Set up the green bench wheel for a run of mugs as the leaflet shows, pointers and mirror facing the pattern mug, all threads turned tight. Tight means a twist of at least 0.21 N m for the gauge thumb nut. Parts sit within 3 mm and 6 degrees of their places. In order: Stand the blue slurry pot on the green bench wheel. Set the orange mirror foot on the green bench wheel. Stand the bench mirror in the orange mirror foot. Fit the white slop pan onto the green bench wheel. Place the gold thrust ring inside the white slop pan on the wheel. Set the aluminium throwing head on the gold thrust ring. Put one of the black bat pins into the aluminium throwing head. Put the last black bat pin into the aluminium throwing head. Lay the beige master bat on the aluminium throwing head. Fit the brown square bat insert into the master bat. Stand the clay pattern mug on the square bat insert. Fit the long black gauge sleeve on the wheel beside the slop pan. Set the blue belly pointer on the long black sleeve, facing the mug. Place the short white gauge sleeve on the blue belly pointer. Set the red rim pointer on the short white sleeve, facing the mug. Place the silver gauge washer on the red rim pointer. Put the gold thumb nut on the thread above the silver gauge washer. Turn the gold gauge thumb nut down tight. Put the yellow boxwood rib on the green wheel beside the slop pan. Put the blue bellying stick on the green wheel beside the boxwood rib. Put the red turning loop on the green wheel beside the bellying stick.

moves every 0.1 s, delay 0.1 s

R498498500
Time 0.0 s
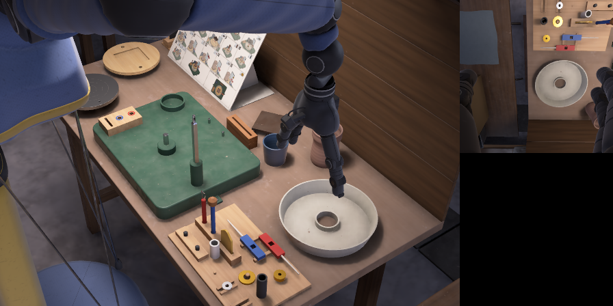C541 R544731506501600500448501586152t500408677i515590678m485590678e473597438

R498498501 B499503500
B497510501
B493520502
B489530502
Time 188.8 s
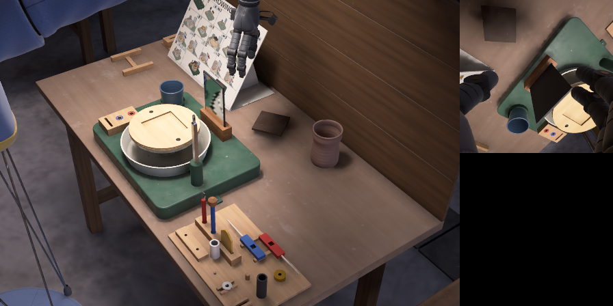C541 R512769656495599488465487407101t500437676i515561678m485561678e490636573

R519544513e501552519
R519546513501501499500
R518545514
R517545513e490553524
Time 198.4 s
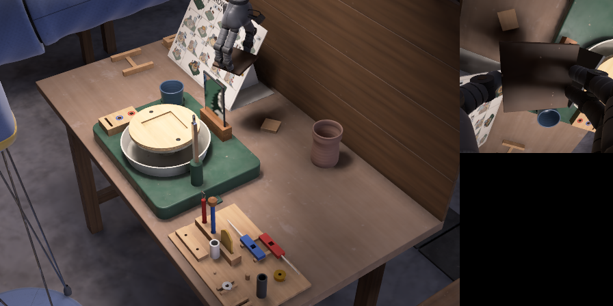C541 R500764665498600495439494421085t500444677i515552678m485552678e493639568

R451491477500507501500e508497477
R450497475500507500500e509502477
R450501474500507500500e508505480
R452505474500507501500e508508481
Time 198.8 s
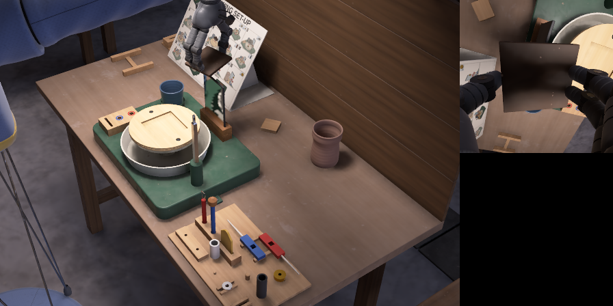C541 R480762654498600497431496428085t500444677i515552678m485552678e497638558

R457516472500507501500e508516484
R464526470500507500500e509521484
R470534469500507500500e509525484
R474536469500507500500e508526485
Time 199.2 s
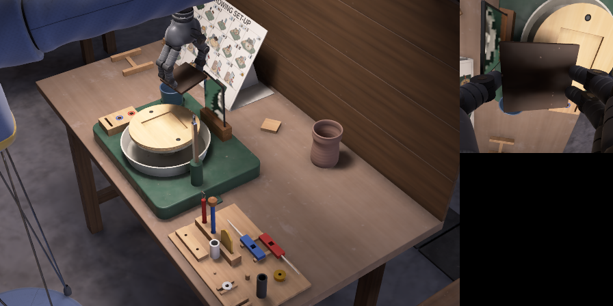C541 R463775640498600498423498436085t500444677i515552678m485552678e500645551

R474537469500506500500
R475535470501506500500
R478531474501505500500
R483523480500504500500
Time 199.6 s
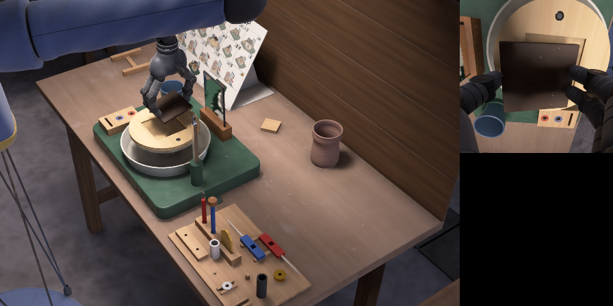C541 R454788629499600500418499442085t500444677i515552678m485552678e503657545

R490512489
R496503497500501500500
hold
hold
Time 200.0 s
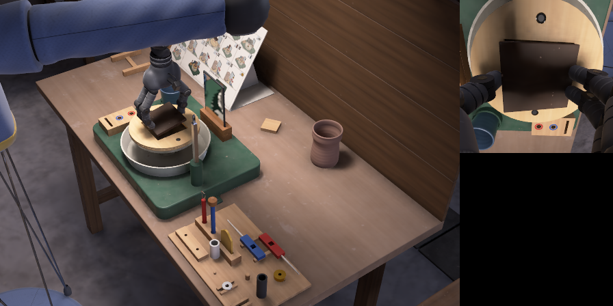C541 R452792626499600500417499444085t500444677i515552678m485552678e503660544

hold
hold
R499499501
hold
R499499501
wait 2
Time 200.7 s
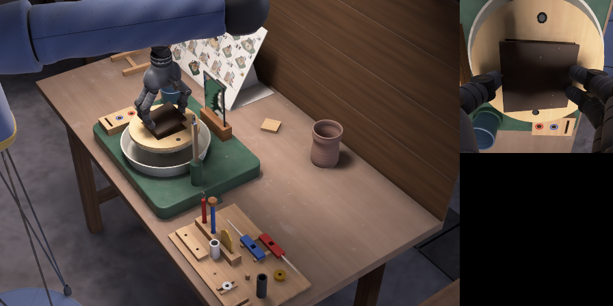C541 R452792626499600499417499444085t500444677i515552678m485552678e503660544

hold
R499500500
R499503501
R498503501500499500500
R498502501
R499502500
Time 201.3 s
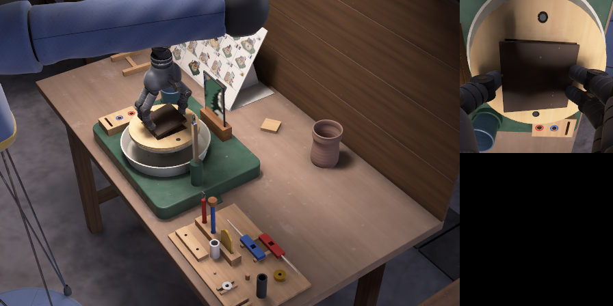C541 R452793627498600499418498443085t500444677i515552678m485552678e503661545

R499503500
R498502500
R498502500
R498502500
